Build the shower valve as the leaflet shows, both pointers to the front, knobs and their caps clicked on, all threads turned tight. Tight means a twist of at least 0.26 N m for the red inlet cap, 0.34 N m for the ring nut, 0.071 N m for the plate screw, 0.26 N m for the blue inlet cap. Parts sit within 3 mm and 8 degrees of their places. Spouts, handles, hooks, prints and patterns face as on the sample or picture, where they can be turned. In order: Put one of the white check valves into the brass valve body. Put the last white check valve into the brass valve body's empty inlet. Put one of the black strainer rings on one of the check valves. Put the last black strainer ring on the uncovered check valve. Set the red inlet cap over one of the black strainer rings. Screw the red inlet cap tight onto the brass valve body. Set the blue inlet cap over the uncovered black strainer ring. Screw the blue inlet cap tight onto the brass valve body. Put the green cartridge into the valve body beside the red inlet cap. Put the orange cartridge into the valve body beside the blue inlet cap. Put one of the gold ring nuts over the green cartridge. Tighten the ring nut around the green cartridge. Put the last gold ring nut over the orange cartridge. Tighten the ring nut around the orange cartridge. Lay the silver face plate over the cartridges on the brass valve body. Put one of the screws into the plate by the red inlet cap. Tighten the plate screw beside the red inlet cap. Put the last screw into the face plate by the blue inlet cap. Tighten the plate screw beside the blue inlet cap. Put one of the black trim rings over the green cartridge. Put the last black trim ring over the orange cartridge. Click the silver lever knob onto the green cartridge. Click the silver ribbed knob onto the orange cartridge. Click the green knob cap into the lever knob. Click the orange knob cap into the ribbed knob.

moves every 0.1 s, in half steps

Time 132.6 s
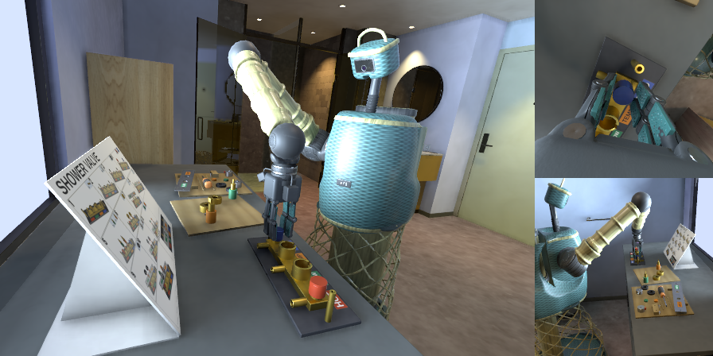C514 R512570408501600499583500555035e473456507

R500500500500420500500
R502498499500454500487
R502498499500520500500
R500500500500578500500e530466497
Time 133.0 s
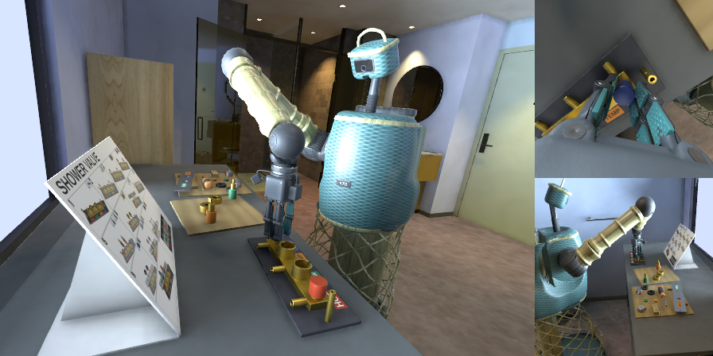C514 R511570408501600499564500577030e470459507

R500500500500604500500
R501500502500608500500e551452491
R501502502501608502500
R501502502503602501490e558456487
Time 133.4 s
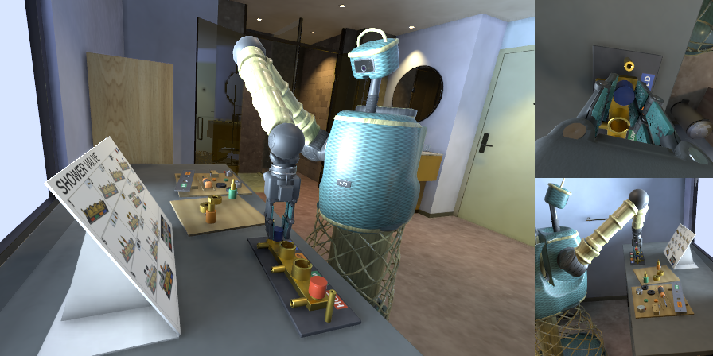C514 R511570408501600499598499518030e481449506

R501502502502580499500
R501502502502546499510
R501502502500482500505
R500500500500422500500e450536511
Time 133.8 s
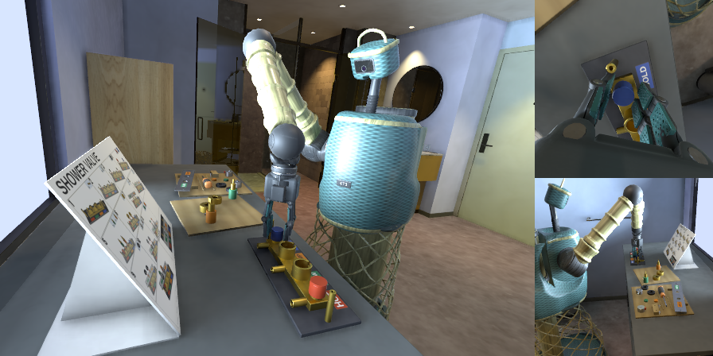C514 R512571408501600499598499479037e486445505

R498498501500398500500
R500500500500394500500e439552512
R504500498500392500500
R502500499500396500500
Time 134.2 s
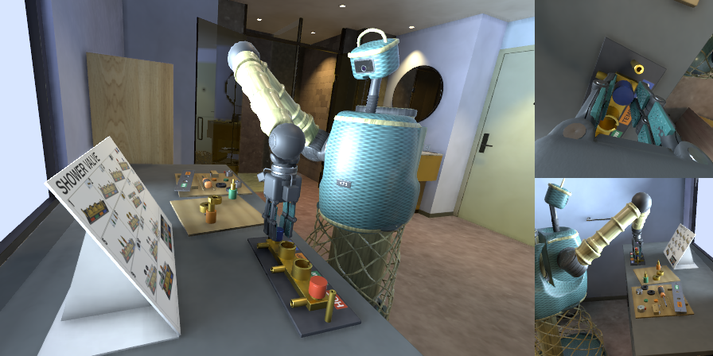C514 R512570408501600499583500555035e473456507

R500500500500420500500e465538506
R502498499500454500487
R502500499500520500500
R500500500500578500500e531464496
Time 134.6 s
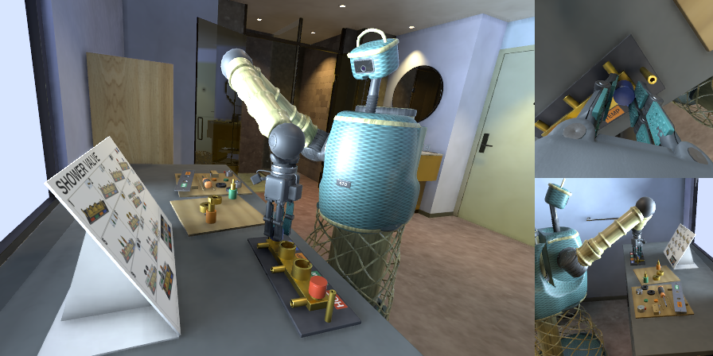C514 R511570408501600499563500577029e470460507

R500502500500604500500
R501502502500610500500e551450491
R501502502501610502500
R501502502503604501490e557454488
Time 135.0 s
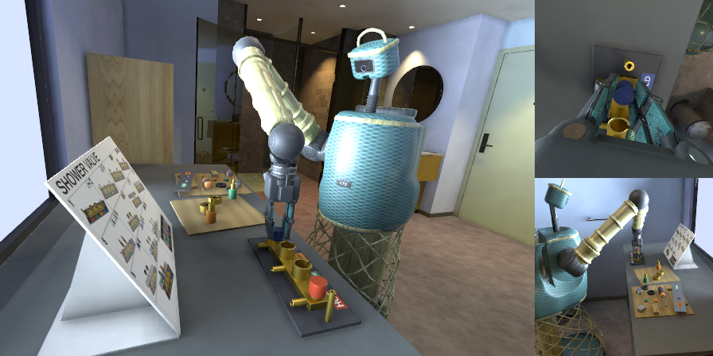C514 R511570408501600499600499508029e480449506

R501502502502582499500
R499502503502546499510
R501502502500482500506
R501502502500424500500e452536507
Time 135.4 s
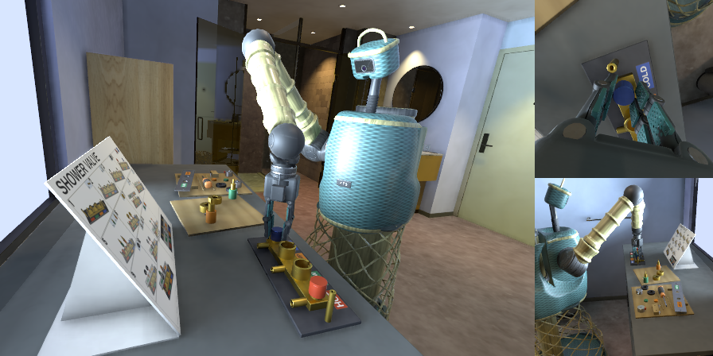C514 R512570408501600498598499479039e485446505

R500500500500398500500
R500500500500392500500e441552511
R504498498500392500500
R502500499500398500500e452550507
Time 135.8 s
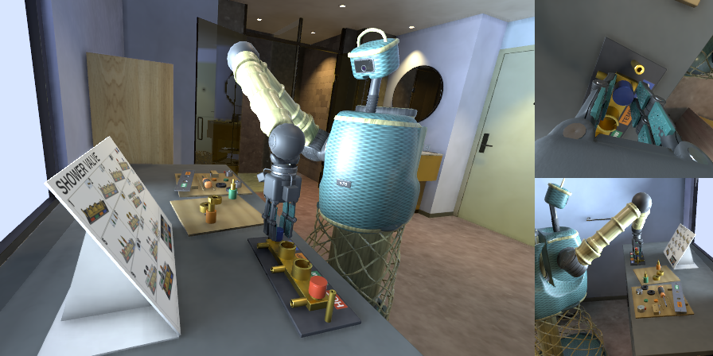C514 R512570408501600499583500555035e473456507

R500500500500420500500
R500500500500456500487
R502498499500518500500
R502500499500578500500e529468495
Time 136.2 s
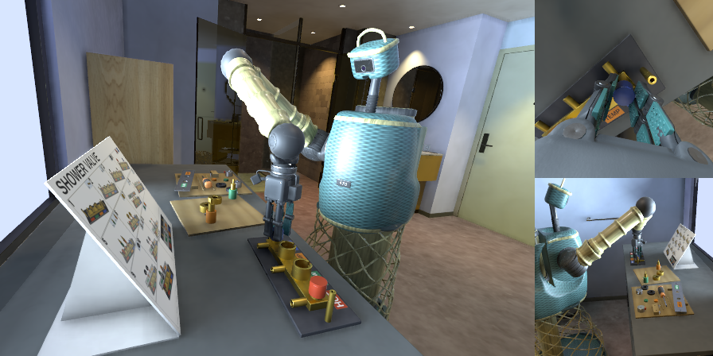C514 R511571408501600499564500577030e469460507

R500500500500604500500
R500500500500608500500e549452492
R500500500503608501490
R500502500503602501500e558454487
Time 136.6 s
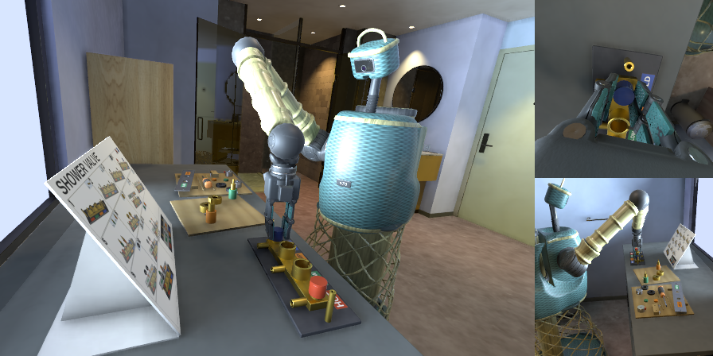C514 R511570408501600499600499508029e480450506

R500502500503582501500
R500502500502554499500
R500502500500526500500
hold
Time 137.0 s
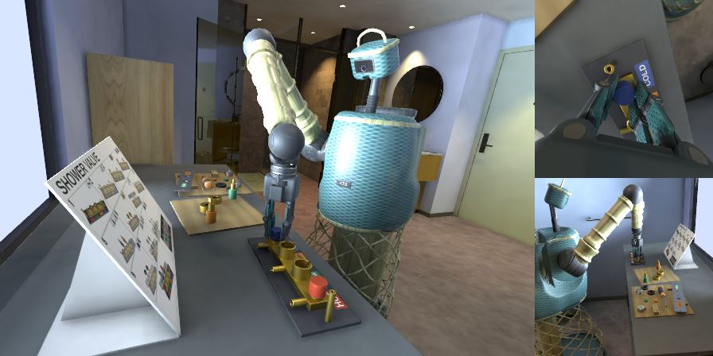C514 R512570408501600498593499464029e488444504

hold
R500500500500500500500
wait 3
R500500500500454500510
R500500500500408500506e443542512
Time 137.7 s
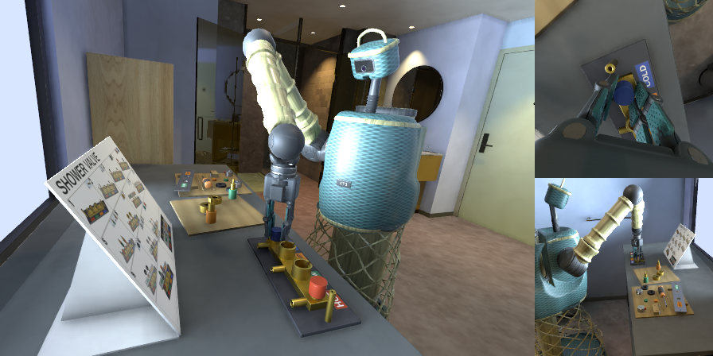C514 R511570408501600498597499477030e485446505

R500500500500392500500
R502500499500392500500e441552511
R504500500500392500500
R502500499500396500500e452550507
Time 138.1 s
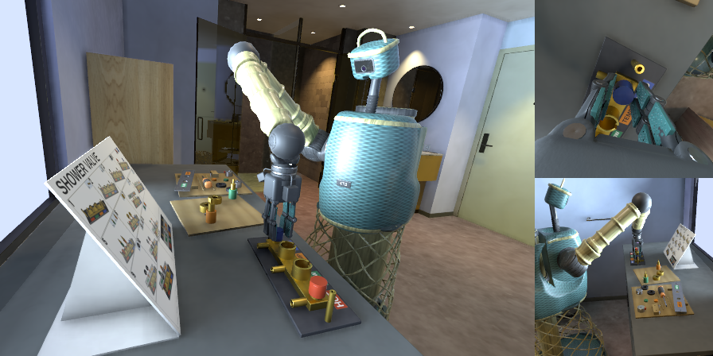C514 R512571408501600499583500556035e473457507

R500500500500420500500
R500500500500454500486
R502500499500520500500e506492499
R502500499500580500500
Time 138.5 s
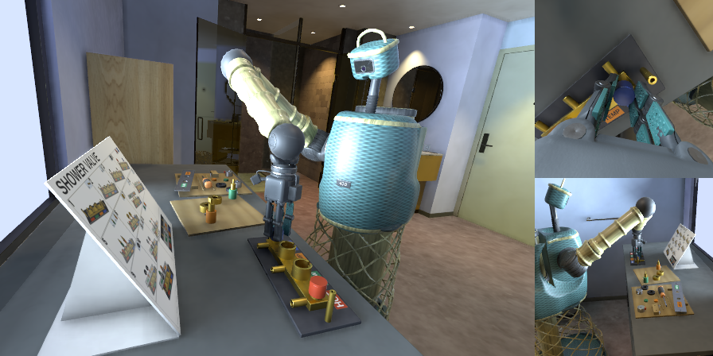C514 R511571408501600499564500577030e469461507

R500500500500604500500e543454493
R501500502500608500500
R501500502501608502500e555450489
R501500502503602501500
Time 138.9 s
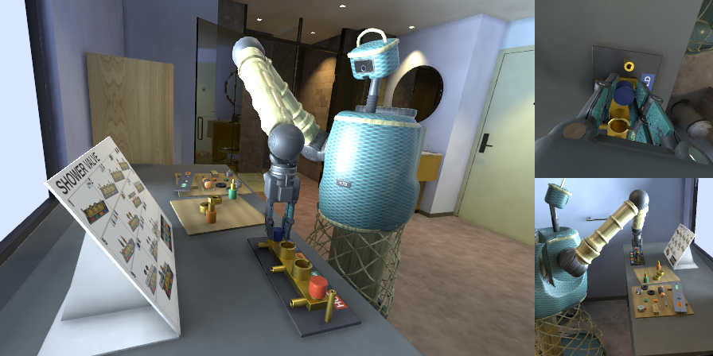C514 R511571408501600498600499507029e480450506

R501500502503580501500
R501500502503546501510
R501500502502480499506e487512502
R500500500500422500500e452538510
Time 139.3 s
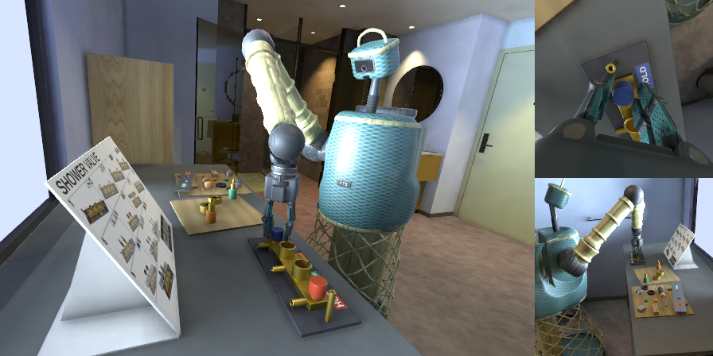C514 R512571408501600499596499472040e485446505

R499500498500398500500
R502500499500392500500e443552510
R502500499500392500500
R500500500500398500500e452548507
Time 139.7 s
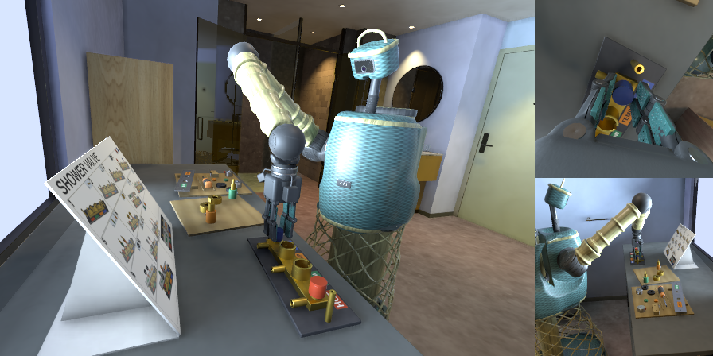C514 R512571408501600499583500555035e473457507

R500500500500420500500
R500500500500454500486
R502500499500518500500e505492502
R502500499500578500500
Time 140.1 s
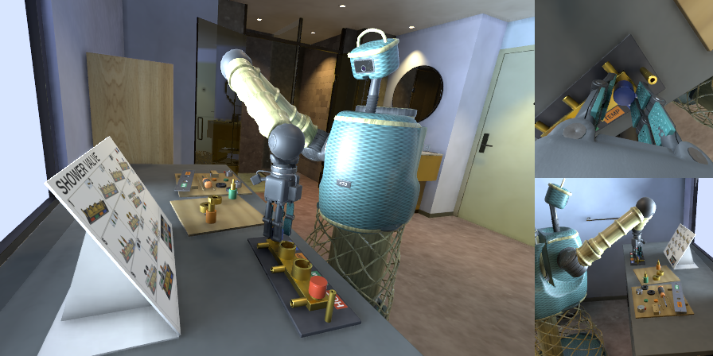C514 R511571408501600500564500577035e469461507

R500500500500604500500e544454494
R501498502501608502500e548452493
R501500502501608502500
R500500500500602500500e557452488
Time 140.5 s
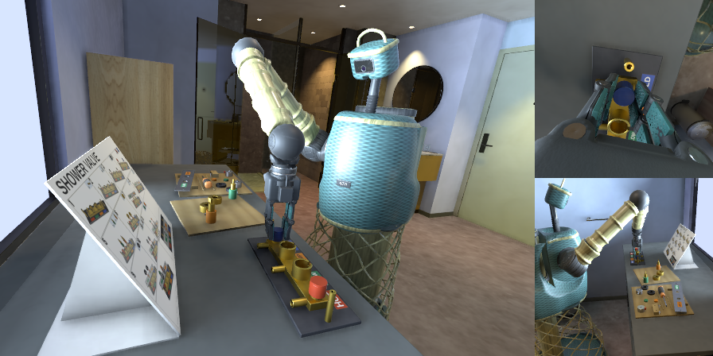C514 R511571408501600499600499507029e480450506

R500500500500580500500
R500500500500546500506
R500500500500480500500e484512503
R500500500500422500500
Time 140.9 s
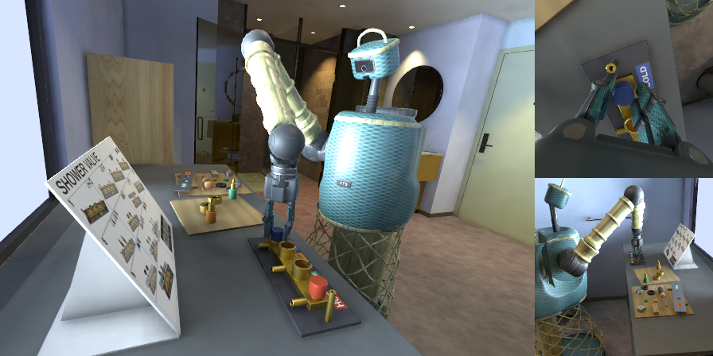C514 R512571408501600499596499472036e484447505

R498500501500396500500e439550512
R500498500500392500500
R502498499500394500500e447552510
R502500499500398500500
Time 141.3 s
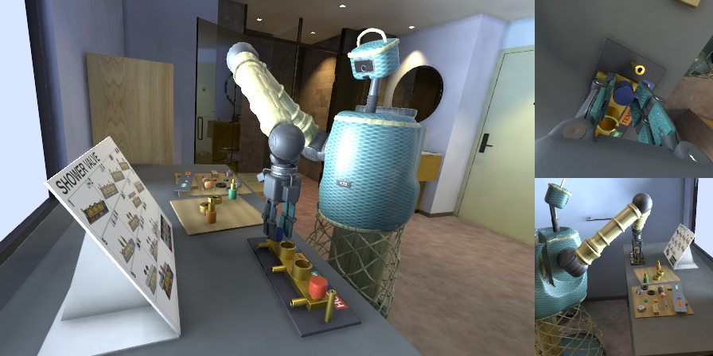C514 R512571408501600500583500556035e472458507

R500502500499420498500
R502500499499454498487
R502500499500520500500e506494499
R500500500501578502500
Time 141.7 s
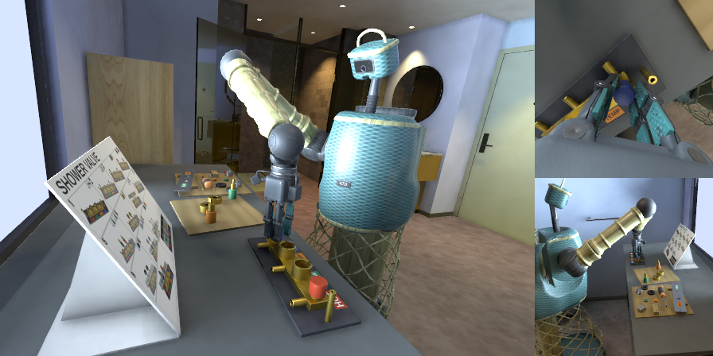C514 R511571408501600499564500577030e468461508

R500502500501604502500e543454493
R500502500501608502500
R501502502501608502500e555450489
R501502502501604502490
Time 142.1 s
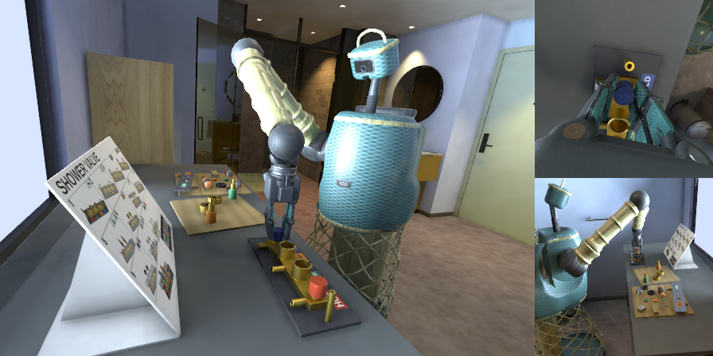C514 R511571408501600499598499518029e479451506

R499502503503580501500
R501502502503552501500
R501502502503526501500
hold
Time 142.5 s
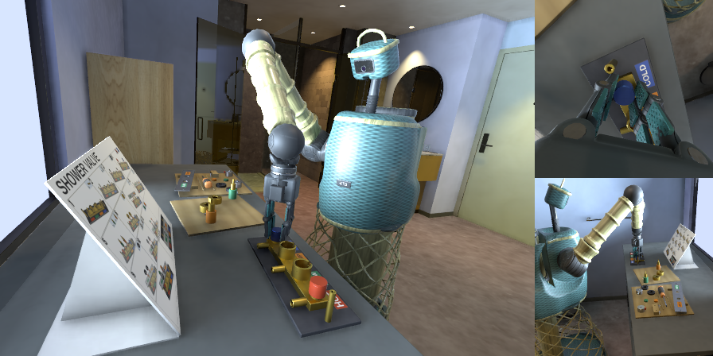C514 R512571408501600498594499466029e487445504

R501502502500502500500
hold
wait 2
R500500500500500500500
hold
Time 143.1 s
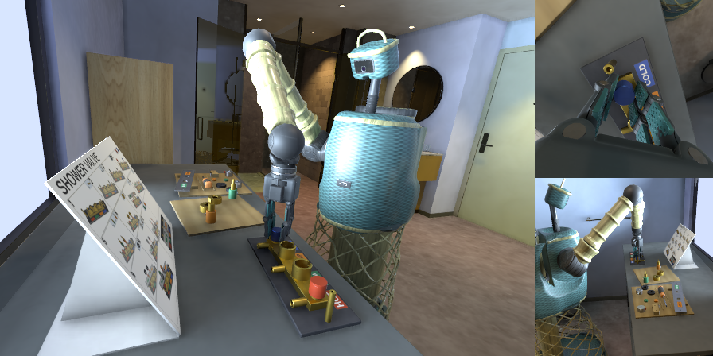C514 R512571408501600498593498463029e487445504

hold
hold
R500500500500452500510
R501502502500406500506e443544510
R501502502500392500500
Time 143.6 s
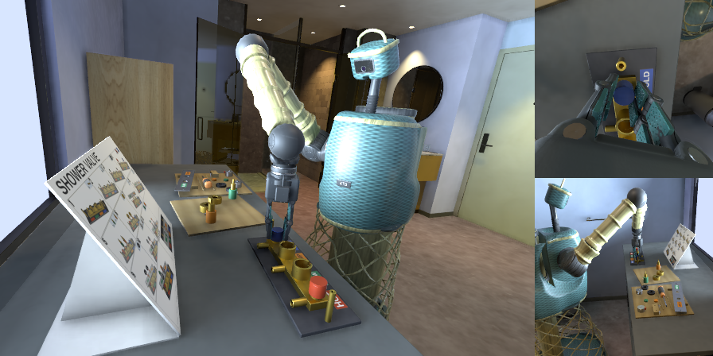C514 R512571408501600499600499507029e481449506

R501502502500390500500e441554511
R503500501500390500500
R502500499500398500500e452550507
R501500497500420500500
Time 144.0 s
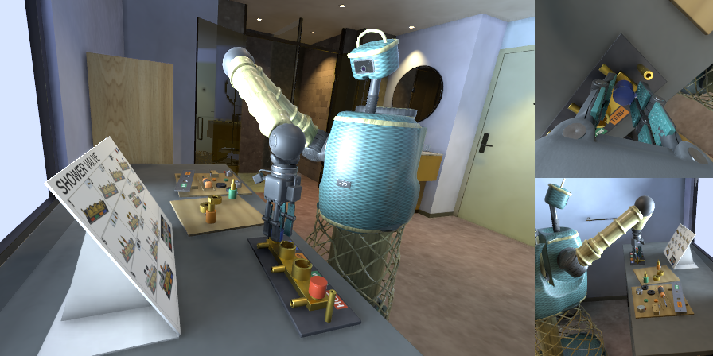C514 R512571408501600499571500570035e470460507

R500500500500454500486
R500500500500518500500
R500500500500578500500e529468495
R500500500500604500500
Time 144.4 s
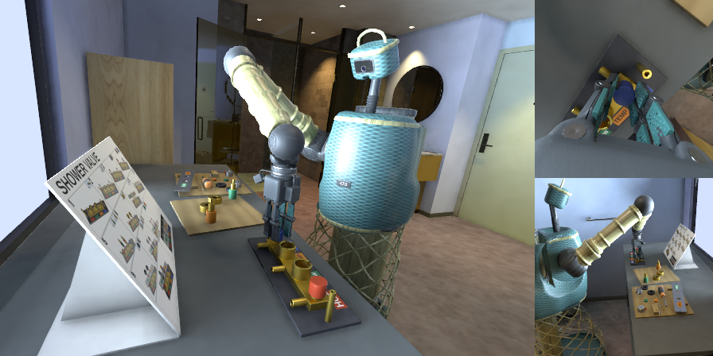C514 R511571408501600499583500556030e471459507

R500500500500610500500e549450492
R501500502503610501500
R500500500503602501500e555454489
R500500500502568499500
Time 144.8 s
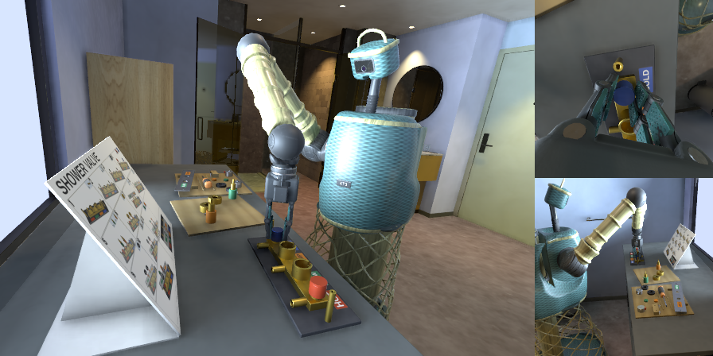C514 R512571408501600498598499483029e482448505

R500500500500532500500
R500500500501516502500
R500500500502514499500
R500500500502514499500
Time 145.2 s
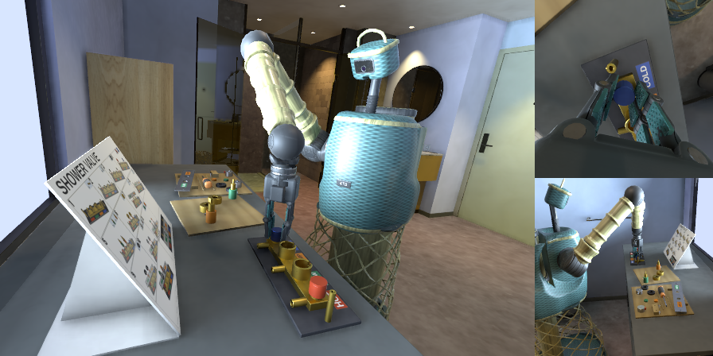C514 R512571408501600498595499469029e485446505

R500500500500506500510
R501500502500462500505
R500500500500416500500e447542510
R500502500500396500500
